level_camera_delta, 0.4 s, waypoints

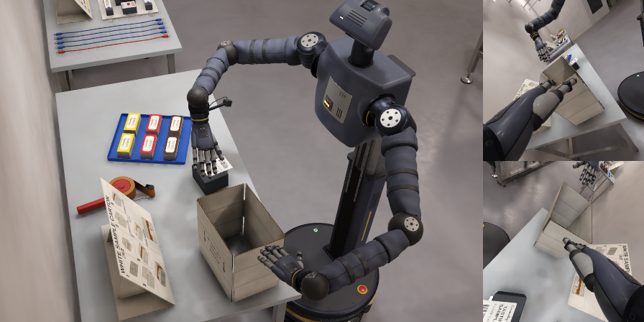R -97 1338 1351, -5 98 20, 22 21 -95, 28, tips 56 104 74, 26 140 101, 4 153 102, -17 145 98, -40 125 83. L 161 1366 860, -10 98 19, 47 21 -86, 44, tips 76 -86 83, 25 -140 101, 4 -149 105, -17 -143 99, -39 -123 85. Base. Camera 1648, 1 71 70, 100 -2 0

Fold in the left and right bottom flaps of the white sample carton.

R500500500500500500499t500500500i500503496m500500500r500499501l500500501 L500500500500500500552t443619526i496510506m500519502r505510505l509499499 B500500500
